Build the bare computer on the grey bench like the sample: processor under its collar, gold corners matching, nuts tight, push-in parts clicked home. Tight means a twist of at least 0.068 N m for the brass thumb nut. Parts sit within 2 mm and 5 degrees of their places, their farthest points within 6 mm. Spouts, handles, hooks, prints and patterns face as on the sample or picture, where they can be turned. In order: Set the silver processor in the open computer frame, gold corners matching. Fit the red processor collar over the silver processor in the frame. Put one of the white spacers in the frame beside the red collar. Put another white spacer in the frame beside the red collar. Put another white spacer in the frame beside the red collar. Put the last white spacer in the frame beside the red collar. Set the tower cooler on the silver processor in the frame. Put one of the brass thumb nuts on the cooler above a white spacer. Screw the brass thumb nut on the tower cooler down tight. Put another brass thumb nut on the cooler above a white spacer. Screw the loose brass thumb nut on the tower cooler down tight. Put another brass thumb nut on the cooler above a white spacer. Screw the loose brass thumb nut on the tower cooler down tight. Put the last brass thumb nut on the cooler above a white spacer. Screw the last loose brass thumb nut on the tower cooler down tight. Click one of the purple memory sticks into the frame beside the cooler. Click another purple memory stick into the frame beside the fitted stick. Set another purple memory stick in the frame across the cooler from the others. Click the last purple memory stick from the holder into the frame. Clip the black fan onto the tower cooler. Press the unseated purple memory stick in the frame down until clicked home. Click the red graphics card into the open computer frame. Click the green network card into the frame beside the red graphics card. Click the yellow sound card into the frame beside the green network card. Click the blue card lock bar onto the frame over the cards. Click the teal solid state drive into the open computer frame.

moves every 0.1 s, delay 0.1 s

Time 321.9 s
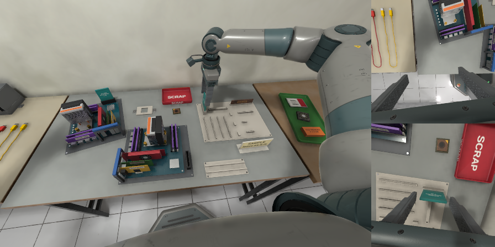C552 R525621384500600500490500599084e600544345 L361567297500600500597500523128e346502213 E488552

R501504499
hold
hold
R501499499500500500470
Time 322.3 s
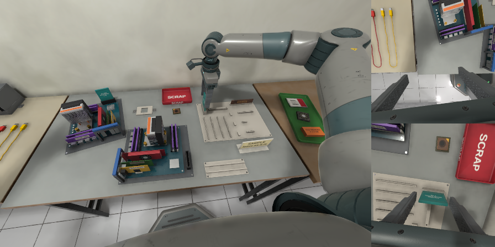C552 R525623384500600500490500599084e600544345 L361567297500600500597500523128e346502214 E488552

hold
hold
hold
R501496500
R501484500
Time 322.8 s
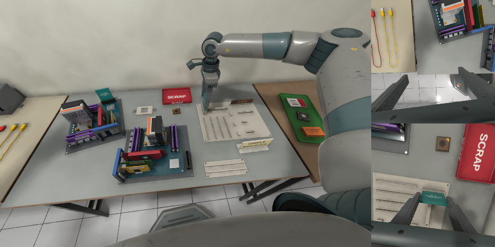C552 R525623384500600500490500599065e600544345 L361567297500600500597500523128e346502214 E488552

R500469498
R498457490
R495454479
R490465462
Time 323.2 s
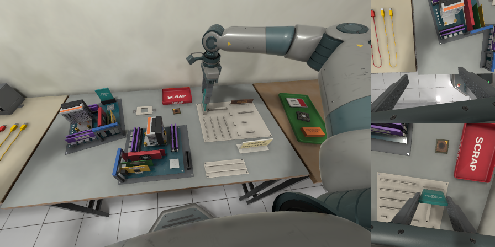C552 R525614382500600500490500599065e601539344 L361567297500600500597500523128e345502213 E488552

R485480446
R482492436e499489499
R481497431
R480498430
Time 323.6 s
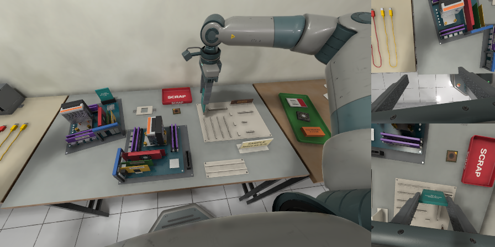C552 R520607366500600501490499599065e601535344 L361567297500600500597500523128e345502214 E488552

R480500428
R480500428
R481500428
R480500429e471493510
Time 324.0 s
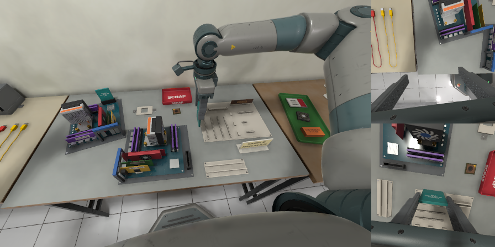C552 R513607344501600501490499599065e596533346 L361567297500600500597500523128e346502214 E488552

R480501429e464492511
R481506430e459494512
R482512434e453499512
R486521447e457508511
